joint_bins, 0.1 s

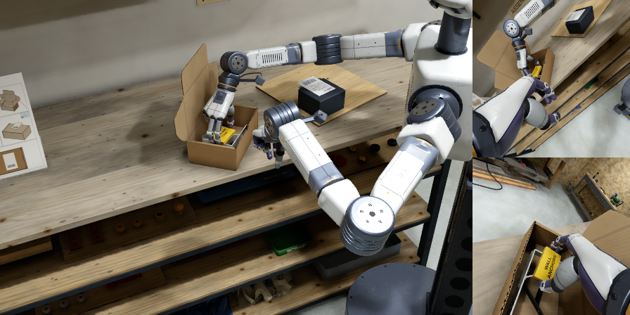R joints 74 11 -68 55 90 -66 -41, 665 23 71, 0 1 -100, 24 97 1, 70, tips 15 4 124, 24 89 125, 7 89 125, -10 42 56, -22 42 51. L joints 57 71 -46 122 96 -71 -13, 448 233 171, 0 0 -100, -51 86 1, 26, tips 15 -26 124, 24 -67 125, 6 -67 126, -10 -40 66, -22 -39 59. Torso joints 693. Base. Camera 168 1437 1121, 24 -76 -61, -96 -28 -3

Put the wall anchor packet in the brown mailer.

128 128 128 128 128 128 128 147 128 128 128 128 128 128 128 128 128 128 128 128 128 128 128 128 128 128 128 128 128 128 68 128 128 128 128 128 128 128 128 128 128 128 128 128 128 128 128 128 128 128
